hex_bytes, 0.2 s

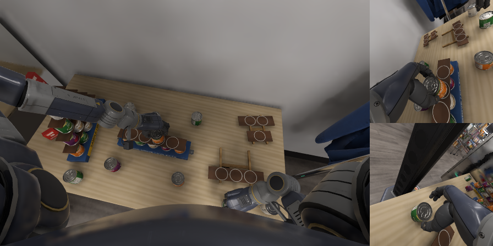R 188 720 -1, 0 100 0, -93 0 -38, 69, tips 15 5 125, 24 88 125, 6 88 125, -10 40 66, -21 39 59. L -120 654 277, 0 100 0, -95 0 -31, 49, tips 13 -14 124, 24 -78 125, 6 -79 125, -10 -43 56, -22 -42 51. Base. Head 0 63. Camera 809, 0 89 45, 100 0 0

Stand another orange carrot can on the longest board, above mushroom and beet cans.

800800800800800800491800800800800800800800800800800800800800800800801801858800800800A478108007FD800800800800800800800800800800800800800800800800800
